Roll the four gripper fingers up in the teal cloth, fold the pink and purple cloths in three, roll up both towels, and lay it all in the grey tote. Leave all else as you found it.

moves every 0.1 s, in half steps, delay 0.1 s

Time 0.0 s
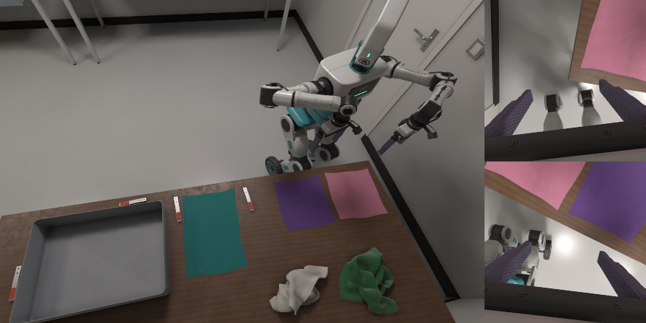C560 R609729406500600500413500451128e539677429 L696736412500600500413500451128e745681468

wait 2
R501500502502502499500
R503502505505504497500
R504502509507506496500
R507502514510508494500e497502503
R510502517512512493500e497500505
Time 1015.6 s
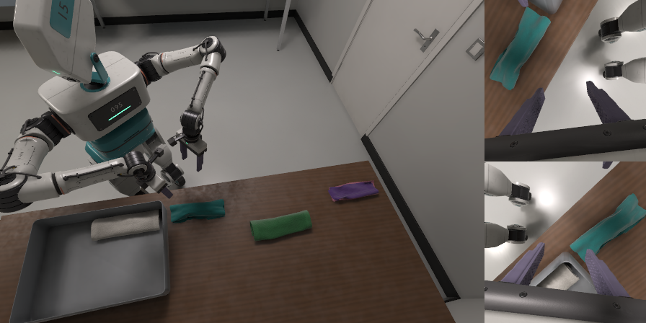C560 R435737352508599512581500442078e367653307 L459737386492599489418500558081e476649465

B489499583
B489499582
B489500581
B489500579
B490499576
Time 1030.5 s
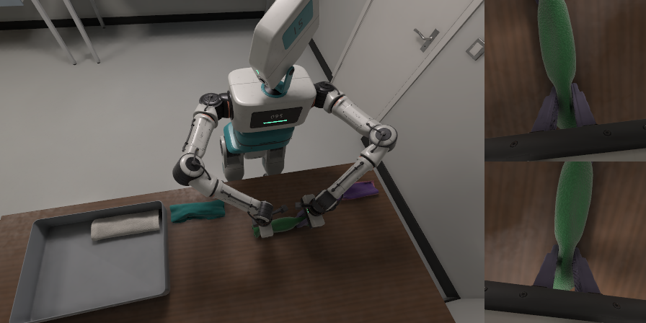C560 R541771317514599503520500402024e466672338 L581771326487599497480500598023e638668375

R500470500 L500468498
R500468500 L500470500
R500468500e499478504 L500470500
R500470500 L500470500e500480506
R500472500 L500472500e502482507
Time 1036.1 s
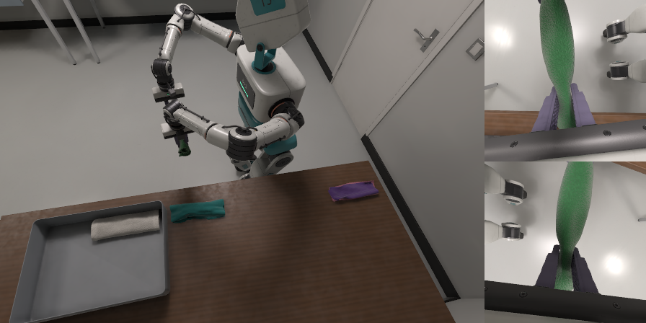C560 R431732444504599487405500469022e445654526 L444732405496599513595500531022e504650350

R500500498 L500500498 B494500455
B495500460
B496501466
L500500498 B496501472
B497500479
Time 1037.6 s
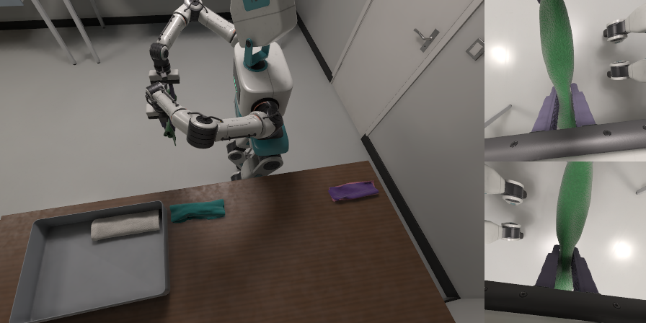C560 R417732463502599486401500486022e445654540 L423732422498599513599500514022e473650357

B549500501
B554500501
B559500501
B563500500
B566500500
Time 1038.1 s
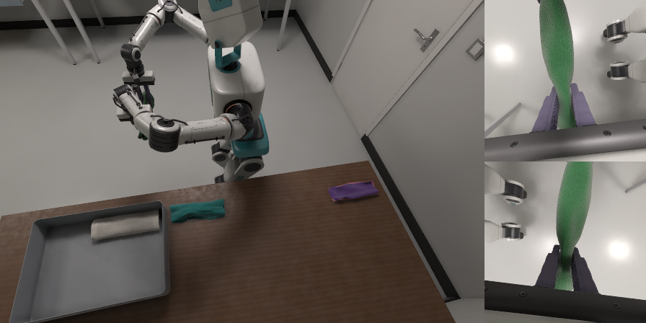C560 R387732458502599486401500486022e414654535 L393732417498599513599500514022e443650352

B568500501
B569500502
L500500500 B570500501
B571500501
B571500501
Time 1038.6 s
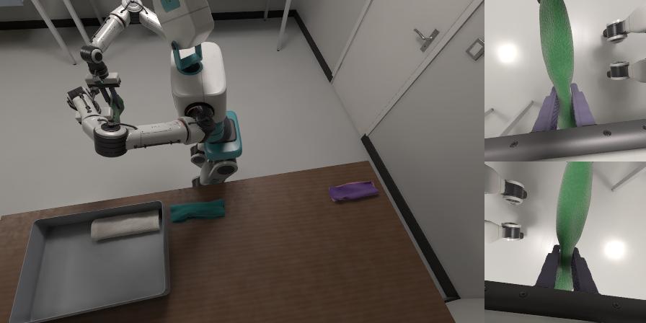C560 R349732451502599486401500485022e376654529 L355732410498599513599500515022e405650346

B570500501
B568500501
B566500501
B563500501
B559500501
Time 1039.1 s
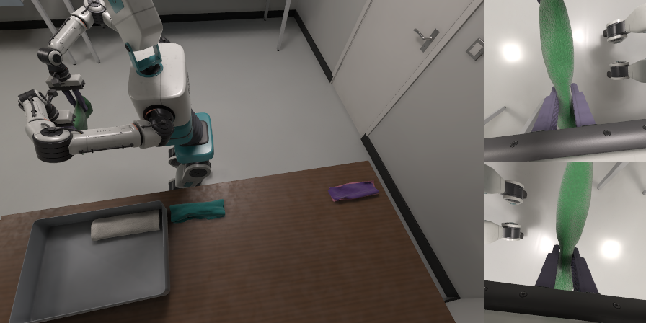C560 R312732445502599486401500485022e339654523 L318732404498599513599500515022e369650340

B554500501
B549500500
B544500500
B539500501
B533500501
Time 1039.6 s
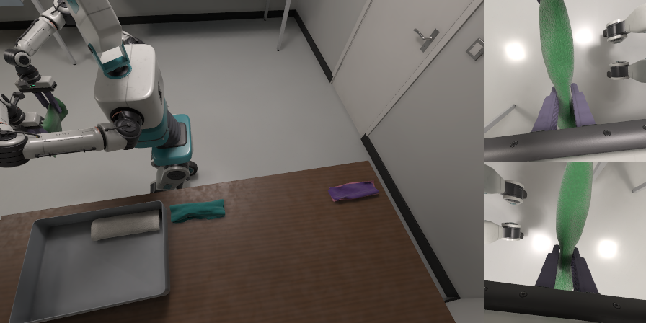C560 R286732440502599486401500485022e313654518 L292732399498599513599500515022e343650336

B526500500
B519500500
B513500500
hold
B501500503
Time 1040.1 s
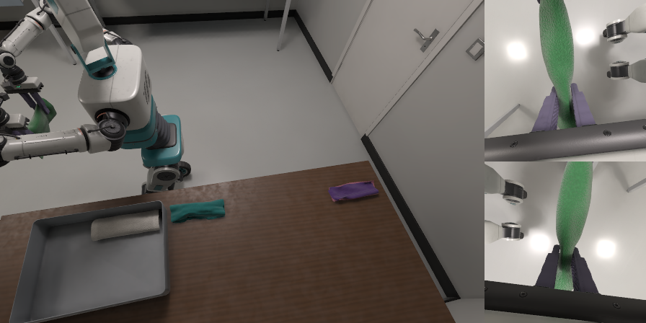C560 R276732439502599486401500485022e303654517 L283732398498599513599500515022e334650334

B501500508
B503500514
B504500521
B504500527
B505500533
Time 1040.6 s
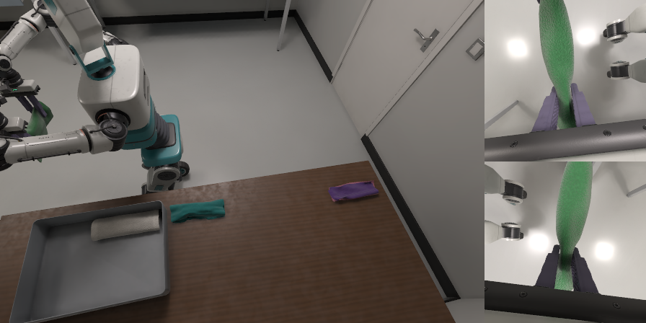C560 R275732431503599486402500478022e297654511 L284732391497599513598500522022e339650330

R500500498 B507500539
L500500498 B508500545
B508501550
B509501555
L500500498 B509501559
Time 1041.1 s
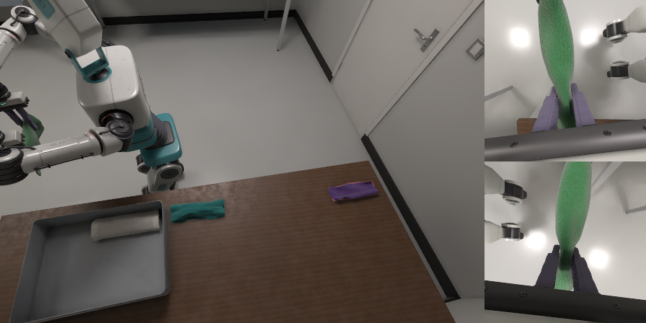C560 R274732408505599487408500462022e281654491 L290732371495599512592500538022e355650321

R500500500 B510500564
R500500500500498500500 B511500568
B512501572
B512501575
R502500499 B512501577
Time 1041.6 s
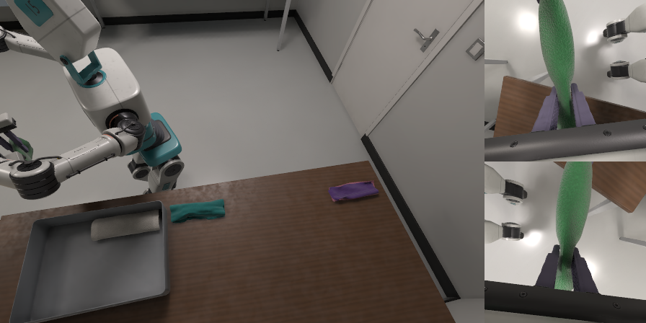C560 R280732376509599489421500438022e265654457 L305732343491599511579500561022e381650312

B512501579
B513501581
B513501583
B513501584
R500498500 L502498500 B513501584
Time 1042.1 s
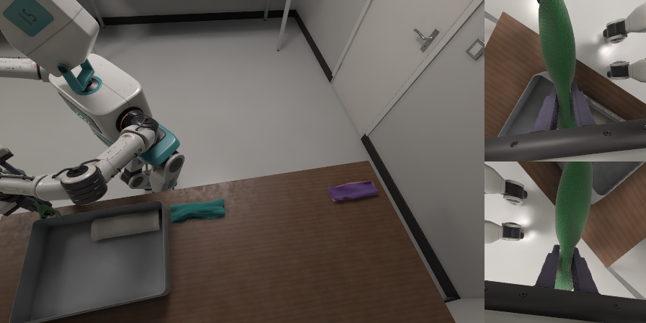C560 R297732341511599493445500417022e258654414 L332732318489599507556500583022e413650312

B514501583
B514501583
B513501582
B512501580
B512501577
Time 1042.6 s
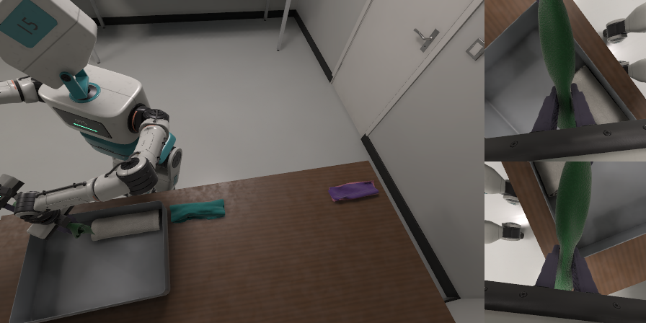C560 R325732313513599496473500404022e265654370 L365732302487599504527500596022e444650322

L500500500 B512501574
B511501571
B511500568
B510500564
B510501560
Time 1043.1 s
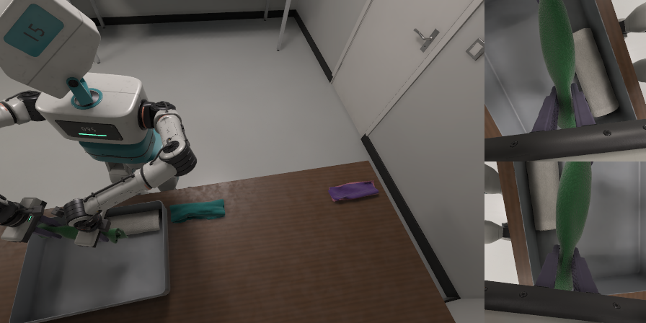C560 R354732298514599500500500400022e281654336 L395732298486599500501500600022e467650338

B509501555
R500500500 L500500500 B508500550
B507500544
B506500538
R498500500 B505500533
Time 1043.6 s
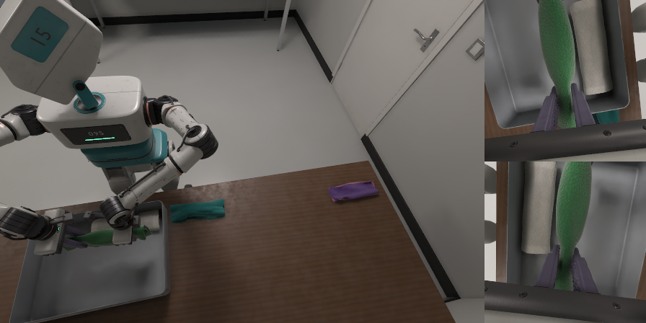C560 R376732291513599502518500402022e298654316 L417732299487599497482500598022e479650351

L500500500 B504500527
B503500521
L498500500 B502500514
R498500501 L498500500 B501500508
hold
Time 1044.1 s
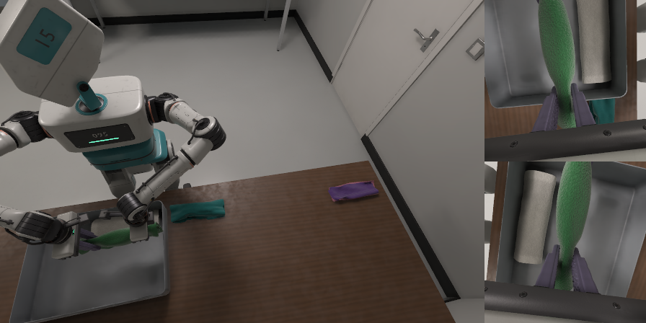C560 R385732290513599503525500403022e304654309 L425732301487599496475500597022e483650357

hold
hold
hold
hold
R489510487500502500500 L490510483500502500500
R478522472500504500500 L482522466500504500500
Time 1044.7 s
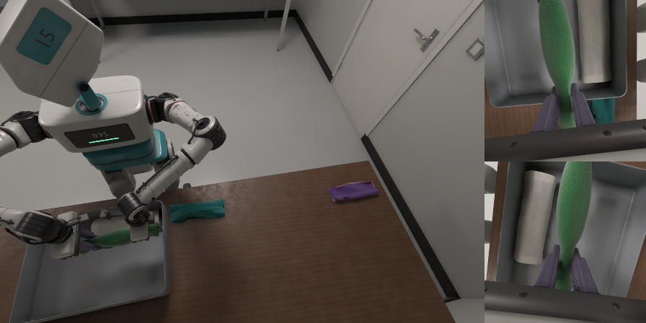C560 R384733289513599503525500403022e304655309 L424733299487599496476500597022e482651356

R475530467500504500500 L478530464500504500500
R480530472500504500500 L480530466
R483530477 L485530471500502500500
R485532480500502500500 L487532478
R489534485 L489534485498502501500
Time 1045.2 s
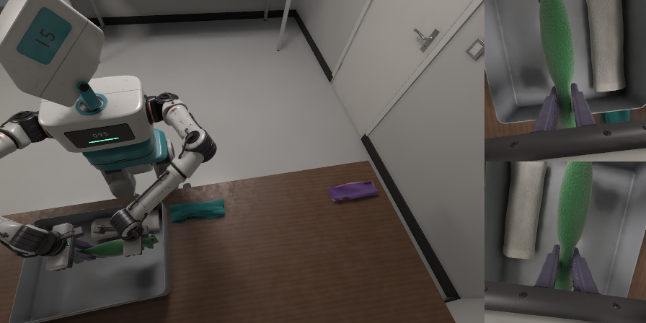C560 R378741282514599503522500402022e301660308 L419741291487599498479499598022e475657348

R494534492500502500500 L494534490498502501500e492514490
R497538497e503510497 L497538495500500500500e490514489
R498542500502500500500 L498540500502500500500e494520490
R500544502504500501500 L500544502504500501500e496524491
R501544504504500501500 L501546502504500501500e496524491
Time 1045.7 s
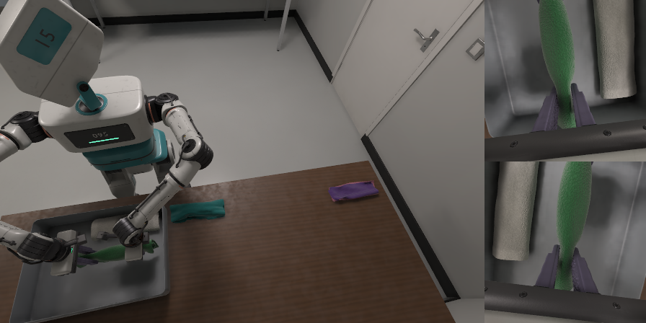C560 R377752281513599505521502402022e302665306 L418752290486599499480498598022e473662345

R499542504504500501500 L499544504506500501500
R499540504506500501500 L499538506506500501500
R498534508506500501500 L498534508504500501500
R497528514504500501500 L499528512504500501500
R497524520504500501500 L498524518504500501500
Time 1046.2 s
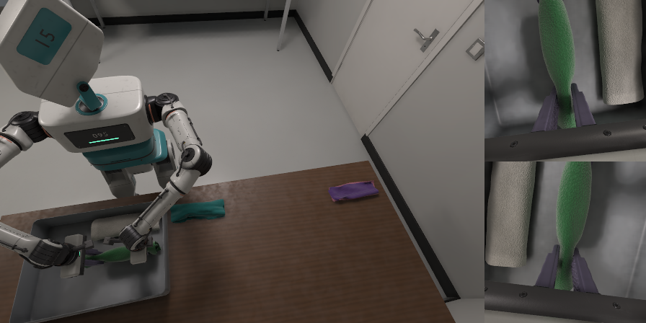C560 R377762283512599509521507402022e304670305 L417762292485599504480493598022e472669343

R497522522504500501500 L497522522504500501500
R494520523504500501500 L496522524504500501500
R494518523506500501500 L494518523506500501500
R495516521 L495514521
R495514519504500501500 L495514519504500501500e500500500
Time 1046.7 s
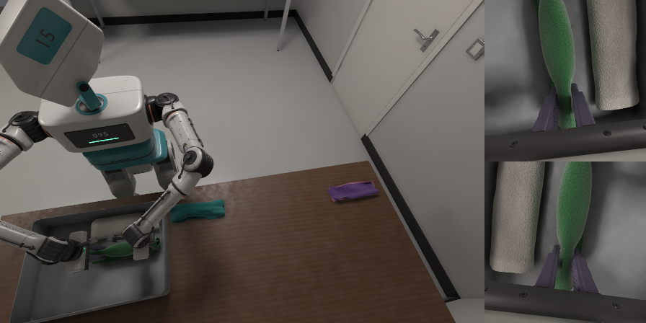C560 R376768289511599513521511403022e303673305 L416768297484598507480489597022e474672343

R495512519504500499500 L497512520504500501500
R495510519506500500500 L495510519504500501500
R496508517e504498499 L496508517504500501500
R498506518 L498506518
R497504520 L498504518
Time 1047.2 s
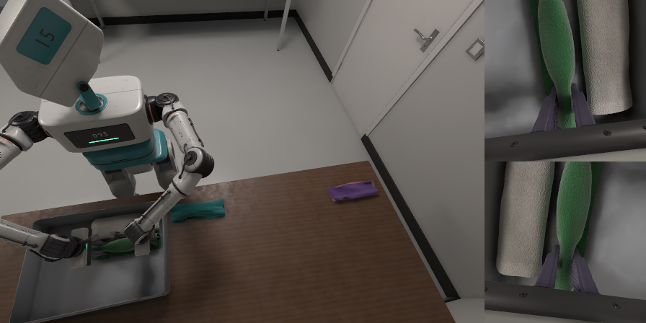C560 R375770294511598516521513403022e302673305 L415771303483598510480486597022e474672344

R495504519 L498502518
R496504517 L498500518
R495504519 L496500517
R495504519 L496502517
R495504519 L496502517502500499500
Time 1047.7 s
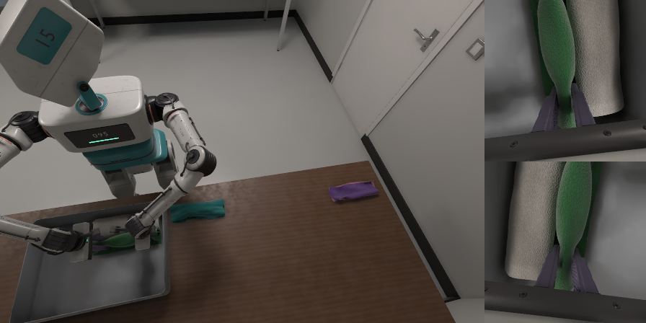C560 R374770299511598516520513403022e300673305 L414771308483598510480487597022e476671345

R495504519 L498500518
R494504517 L498500518e500488502
R495502513 L499500512e501490502
hold
hold
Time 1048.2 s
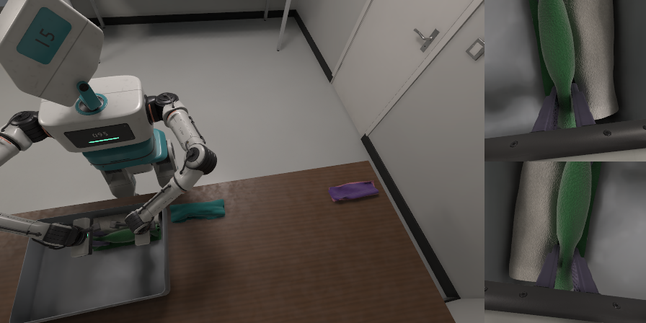C560 R373770302511598516520513403022e299672306 L413771311484598511480486597022e476669345

R500504500
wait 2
R499502504504500501500 L500500502502500500500
R499502506506500501500 L499500506504500501500
R498502508506500501500 L499500506504500501500
R498502508 L499500506504500501500
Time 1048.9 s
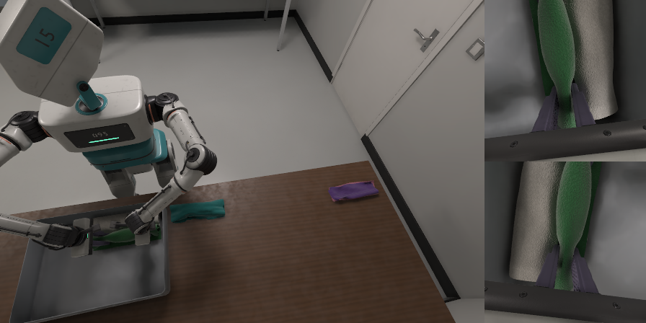C560 R373770303511598518520516403022e299673306 L413771312483598512480484597022e476670345

R499502506503500503500 L499500506504500501500
hold
R500502502502500500500 L500500500
hold
hold
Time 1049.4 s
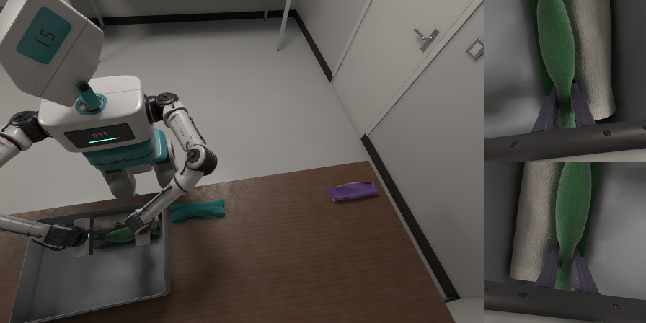C560 R373770304510598520520517404022e299673306 L413771312483597514480482596022e476670345

R500502498500500500508 L501500496500500500508
R500502492500500500517 L502500492500500500516
R501502490 L502500490
R502502490500500500525 L502500490500500500521
R502500490 L502500490
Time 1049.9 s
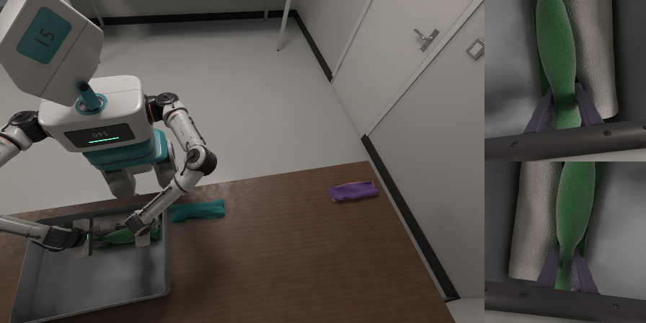C560 R373770302510597520520517404032e300673305 L413770311483597514480482596046e476671345

R502498490500500500513 L502500490500500500509
R502498490 L502498490
R502498490500500500507 L502500492500500500507
R502498490 L500498492
R502496490500500500506 L500498492500500500507
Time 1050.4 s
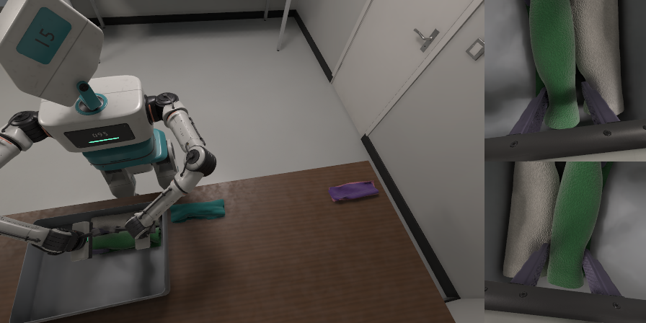C560 R373770300510598520520518404063e301674305 L414770308483597514480482596063e476671344

R502494492 L501496490
R502494492500500500507 L502494490500500500506
R502492492 L502492492
R502490492 L501488494
R502482492498500500500 L502482492
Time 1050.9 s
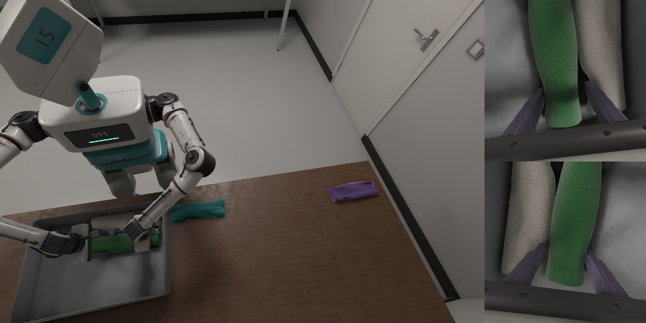C560 R374768298510597520520518404076e301673305 L414768306483597514480482596076e475671344

R502476492e497482503 L502476492498500500500
R500466492496500499500e497476505 L502466492496500499500e501476504
R502458492496500499503e492474506 L502456492494500499503e502466509
R501452494494500499500 L501452494494500499500e502466509
R501452496494500500500 L501452496494500499500
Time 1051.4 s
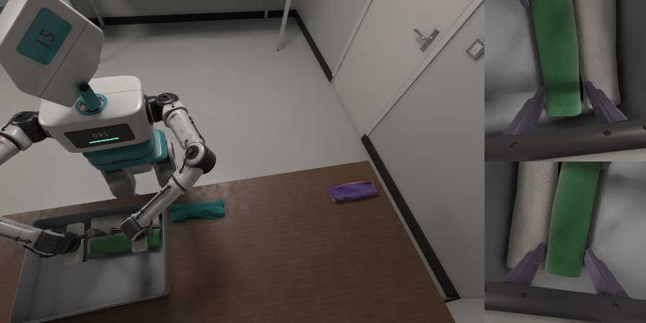C560 R374759296511598517520514403076e299667307 L415759304484598511480486597076e476664346

R501450496494500500500 L501450496494500499500
R501448496492500498500 L500450498492500498500
R500448498492500498500 L500448498492500498500
R500444498490500498500 L499444498490500498500e506464518
R501442496488500497500 L499440496488500499500e505458522
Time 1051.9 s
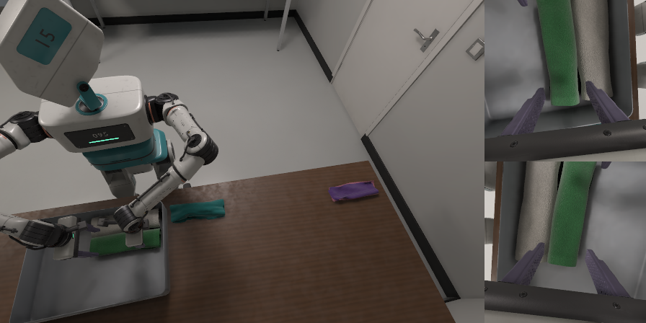C560 R375745295512599509520507402079e296660310 L415745303485599504480493598079e478656350

R499444496488500497500 L501444496490500498500
R500464498 L500466498494500499500
hold
hold
L500500500
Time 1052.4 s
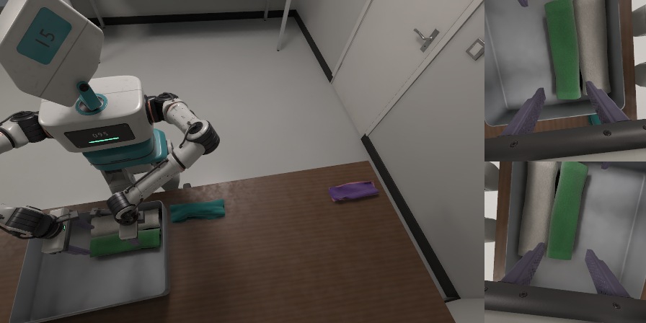C560 R375735294514599503520500402079e294656312 L415736302486599497480500598079e479651353

hold
hold
B499500504
B498500515
B496500532
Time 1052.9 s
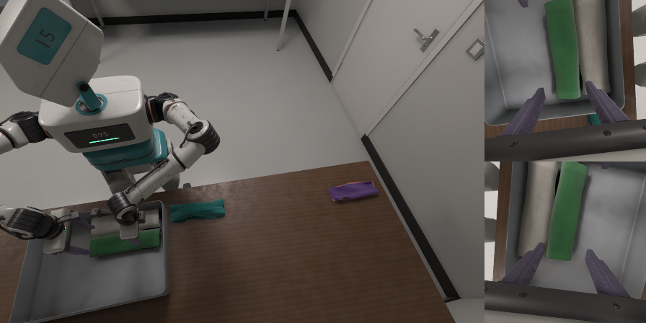C560 R377736294514599504522500403079e296656310 L417736304487599497478500598079e479651355

L504500501 B494500547
R504500501 B492500558
B491499565
B491499568
B491499565
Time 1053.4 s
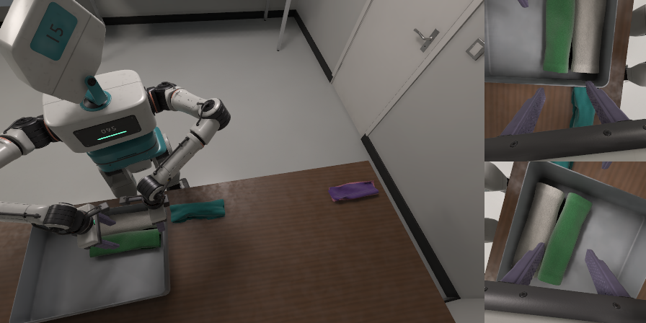C560 R400736302513599507543500410079e318656299 L437736319487599494457500590079e487651384

B492500557
B494500546
B496500532
R499500498 B498500516
R497500497 L497500497
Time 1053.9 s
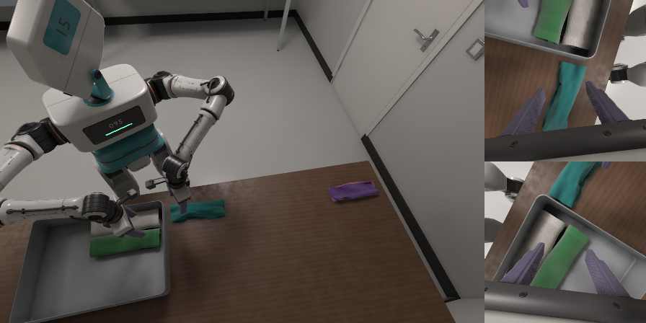C560 R415736309511599508557500418079e334656294 L449736333488599492444500583079e488651404

hold
hold
hold
R531500524500512498504 L517500504499512504504
R562502549501526494509 L533502508499526506509
